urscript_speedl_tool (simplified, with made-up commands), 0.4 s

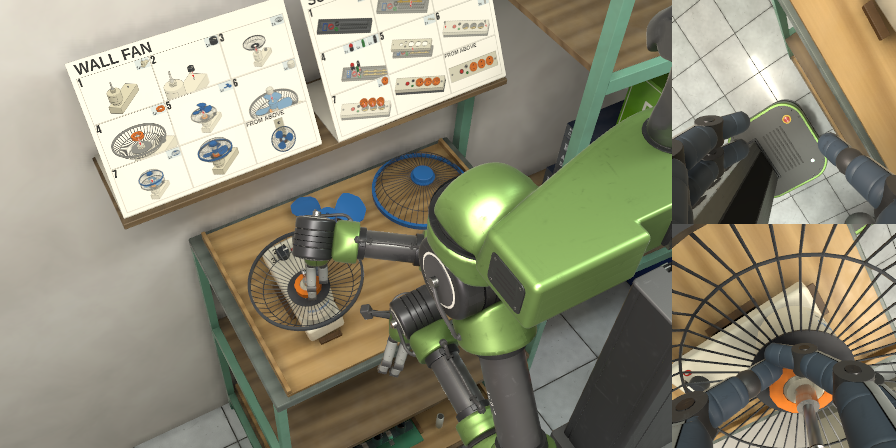R -54 1336 976, 0 100 3, 1 3 -100, 12, tips 0 -10 141, 12 -5 141, -12 43 146. L 88 1356 804, -20 98 -7, 17 10 98, 51, tips 0 35 145, 12 -34 147, -12 -34 147. Base. Camera 2354, -1 77 64, 100 1 0

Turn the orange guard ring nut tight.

right: speedl(in_tool([0.003, 0.002, 0.008, -0.01, 0.00, -0.09]), a=5)
right: rq_move(255)
right: set_thumb([0.000, 0.000, 0.001])
right: set_index([0.000, 0.003, 0.001])
right: set_middle([0.000, -0.007, -0.001])
left: speedl(in_tool([-0.003, 0.000, -0.002, 0.00, 0.00, 0.00]), a=5)
left: rq_move(150)
left: set_thumb([0.000, 0.000, 0.000])
left: set_index([0.000, 0.000, 0.000])
left: set_middle([0.000, 0.000, 0.000])
set_base([0.000, 0.000, 0.000])
